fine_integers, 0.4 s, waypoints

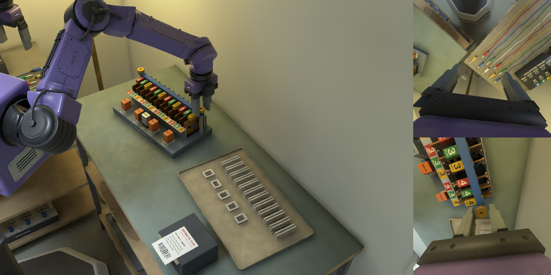R 524 -419 135, 0 0 -100, 89 -45 0, 33. L 443 216 266, 0 0 -100, 0 100 0, 94. Base. Camera -434 -858 1018, 66 29 -69, 40 -91 0
52365,-41854,13499,-26734,-16459,-15,3289,44336,21643,26632,-20,31414,2,9400,0,0,0

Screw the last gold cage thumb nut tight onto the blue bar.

52325,-41814,13526,-14500,-27854,-5,3289,44323,21660,26618,-21,31413,-2,9400,22,2,-1
